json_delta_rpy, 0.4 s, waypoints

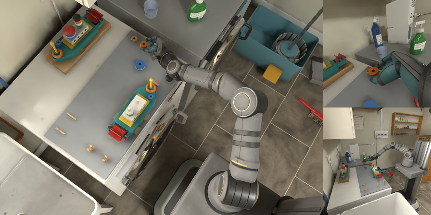R 625 -309 83, 80 22 -56, 27 -96 0, 12, tips 13 22 104, 13 57 105, 6 36 53. Base. Camera 244 220 1264, 14 -28 -95, -82 -57 5

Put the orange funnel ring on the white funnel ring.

{"arm": {"position": {"x": -37.7, "y": 78.3, "z": 77.4}, "rotation": {"roll": -0.1, "pitch": -0.1, "yaw": 15.9}, "grip": 0.00, "thumb": {"thumb_x": 1.0, "thumb_y": 8.6, "thumb_z": -1.9}, "index": {"index_x": 1.1, "index_y": -8.0, "index_z": -1.8}, "middle": {"middle_x": 0.0, "middle_y": 1.0, "middle_z": -0.9}}}
